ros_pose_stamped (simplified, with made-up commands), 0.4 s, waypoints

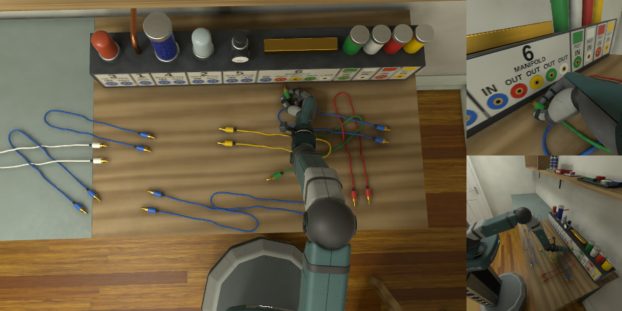R 741 131 12, 50 62 -61, 78 -62 1, 7, tips 16 31 124, 16 63 126, 6 43 75. Base. Camera 366 235 1276, 13 2 -99, 19 -98 1
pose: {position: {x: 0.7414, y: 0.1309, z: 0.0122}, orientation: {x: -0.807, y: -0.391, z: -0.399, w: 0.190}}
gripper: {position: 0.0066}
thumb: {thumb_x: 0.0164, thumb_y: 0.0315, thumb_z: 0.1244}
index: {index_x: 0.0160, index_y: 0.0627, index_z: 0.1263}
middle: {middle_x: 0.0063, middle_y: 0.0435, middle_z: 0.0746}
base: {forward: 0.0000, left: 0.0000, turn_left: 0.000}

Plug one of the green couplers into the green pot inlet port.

pose: {position: {x: 0.7404, y: 0.1319, z: 0.0102}, orientation: {x: -0.810, y: -0.390, z: -0.396, w: 0.190}}
gripper: {position: 0.0000}
thumb: {thumb_x: 0.0175, thumb_y: 0.0494, thumb_z: 0.1182}
index: {index_x: 0.0190, index_y: 0.0436, index_z: 0.1187}
middle: {middle_x: 0.0063, middle_y: 0.0435, middle_z: 0.0716}
